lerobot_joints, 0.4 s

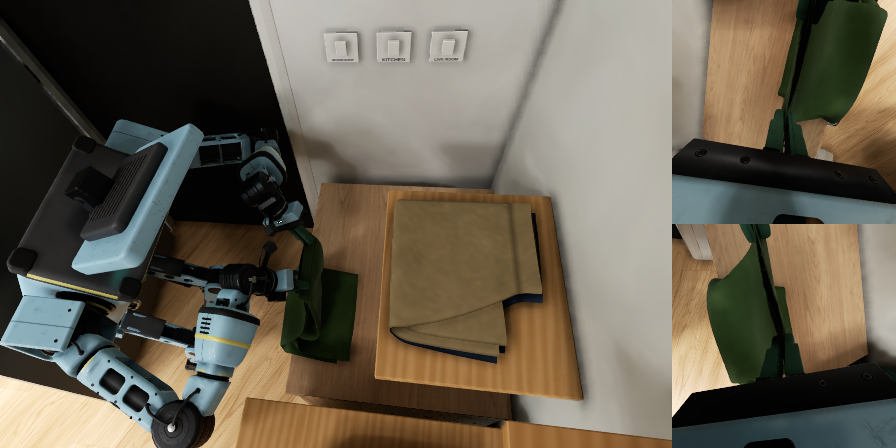R joints 121 30 -80 116 60 -78 -10, 556 -36 817, 49 29 -82, 86 1 52, 5. L joints 102 32 -55 121 52 -97 -22, 550 96 825, 51 -22 -83, -85 -1 -52, 4. Torso joints 235. Base. Camera 795 -425 1817, -15 50 -86, 99 11 -10
{"right_j1.pos": 120.8, "right_j2.pos": 30.5, "right_j3.pos": -79.6, "right_j4.pos": 115.5, "right_j5.pos": 59.9, "right_j6.pos": -78.2, "right_j7.pos": -10.1, "right_grip.pos": 5, "left_j1.pos": 101.6, "left_j2.pos": 32.0, "left_j3.pos": -55.3, "left_j4.pos": 121.1, "left_j5.pos": 52.4, "left_j6.pos": -96.5, "left_j7.pos": -21.5, "left_grip.pos": 4, "t1.pos": 234.7, "forward.pos": 0.0, "left.pos": 0.0, "turn_left.pos": 0.0}

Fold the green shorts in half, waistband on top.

{"right_j1.pos": 118.2, "right_j2.pos": 28.4, "right_j3.pos": -79.8, "right_j4.pos": 105.3, "right_j5.pos": 64.5, "right_j6.pos": -74.8, "right_j7.pos": -17.1, "right_grip.pos": 0, "left_j1.pos": 100.8, "left_j2.pos": 30.1, "left_j3.pos": -56.0, "left_j4.pos": 110.9, "left_j5.pos": 55.1, "left_j6.pos": -93.9, "left_j7.pos": -26.5, "left_grip.pos": 0, "t1.pos": 234.7, "forward.pos": 0.0, "left.pos": 0.0, "turn_left.pos": 0.0}
